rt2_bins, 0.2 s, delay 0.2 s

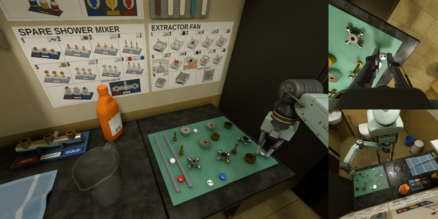R 502 -472 58, 0 0 -100, -85 -52 0, 18. Base. Head -13 34. Camera 242 -21 488, 80 -19 -57, -23 -97 0

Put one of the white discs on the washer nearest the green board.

0 141 162 140 129 127 150 224 128 128 128 128 128
